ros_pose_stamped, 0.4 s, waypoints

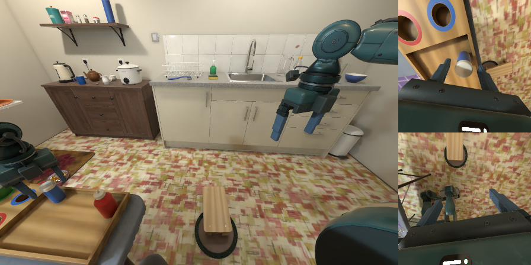R 336 -366 269, 0 0 -100, 0 -100 0, 110. L 514 373 83, 0 1 -100, 62 -78 0, 63. Base. Camera 114 -25 471, 80 -24 -55, -29 -96 0
right_pose: {position: {x: 0.3364, y: -0.3657, z: 0.2688}, orientation: {x: -1.000, y: 0.000, z: 0.000, w: 0.000}}
right_gripper: {position: 0.1100}
left_pose: {position: {x: 0.5137, y: 0.3733, z: 0.0826}, orientation: {x: -0.944, y: -0.329, z: -0.002, w: 0.002}}
left_gripper: {position: 0.0632}
base: {forward: 0.0000, left: 0.0000, turn_left: 0.000}

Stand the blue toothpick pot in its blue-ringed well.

right_pose: {position: {x: 0.3366, y: -0.3657, z: 0.2687}, orientation: {x: -1.000, y: -0.001, z: 0.000, w: 0.000}}
left_pose: {position: {x: 0.5139, y: 0.3736, z: 0.0625}, orientation: {x: -0.944, y: -0.329, z: -0.002, w: 0.002}}
base: {forward: -0.0002, left: -0.0002, turn_left: 0.000}
